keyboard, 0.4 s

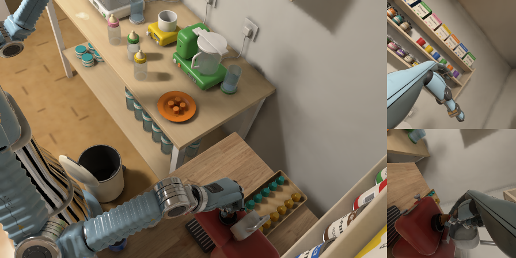R 208 808 287, 29 88 -37, 79 0 62, 0, tips 18 70 128, 17 108 127, 6 67 80, -9 62 62, -21 62 54. L -128 476 883, 81 -2 -59, -52 43 -73, 108, tips 16 -23 126, 25 -155 127, 7 -155 127, -11 -156 122, -28 -156 103. Camera 1994, 11 83 55, 99 -13 0

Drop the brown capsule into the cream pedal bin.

R> a46 r29 w59 q8 x1 thumb -1 1 -1 index 1 -2 0 middle 0 -3 0 ring 0 2 -2 little 0 0 -1
